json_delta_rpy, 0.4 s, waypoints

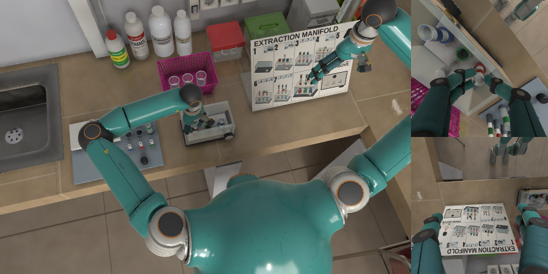R 386 -334 386, 0 1 -100, 0 100 1, 126, tips 0 -75 146, 12 74 147, -12 74 147. L 450 87 96, 3 -3 -100, -67 74 -5, 12, tips 0 15 145, 12 -13 146, -12 -15 147. Base. Camera -47 169 1156, 38 -10 -92, -23 -97 1

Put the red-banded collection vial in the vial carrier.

{"right": {"position": {"x": -0.3, "y": 0.2, "z": 0.1}}, "left": {"position": {"x": -0.3, "y": 0.0, "z": 0.0}, "grip": 0.15, "thumb": {"thumb_x": 0.0, "thumb_y": 4.5, "thumb_z": 0.4}, "index": {"index_x": 0.0, "index_y": -3.9, "index_z": 0.5}, "middle": {"middle_x": 0.0, "middle_y": -4.0, "middle_z": 0.6}}}
